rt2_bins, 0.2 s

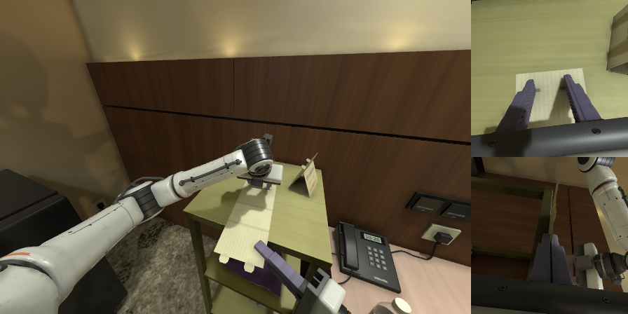R 395 96 1, 40 92 0, 0 0 100, 0. L 618 175 17, 61 13 -78, 20 -98 0, 49. Base. Camera 151 41 384, 79 40 -47, 45 -89 0

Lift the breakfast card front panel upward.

0 128 128 128 128 128 128 255 128 128 128 128 128 128 157 128 128 128
